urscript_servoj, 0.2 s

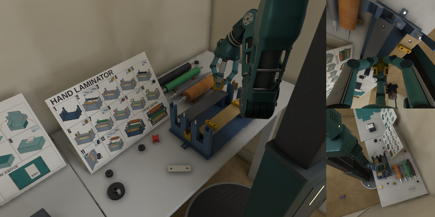R joints 35 -8 143 38 -110 162, 290 -40 184, -9 26 -96, -98 -19 4, 25, tips 0 -17 152, 14 8 153, -25 14 154. Torso joints 738. Base. Camera -273 455 695, 69 -30 -66, -45 -89 -7
servoj([0.6120, -0.1424, 2.4913, 0.6708, -1.9188, 2.8214])
rq_move(212)
set_thumb([0.000, -0.017, 0.152])
set_index([0.014, 0.008, 0.153])
set_middle([-0.025, 0.014, 0.154])
set_torso([0.738])
set_base([0.000, 0.000, 0.0000])

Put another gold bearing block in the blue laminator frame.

servoj([0.8498, -0.1351, 2.4802, 0.6546, -1.8480, 2.8084])
rq_move(238)
set_thumb([0.000, -0.012, 0.150])
set_index([0.007, 0.004, 0.149])
set_middle([-0.006, 0.004, 0.146])
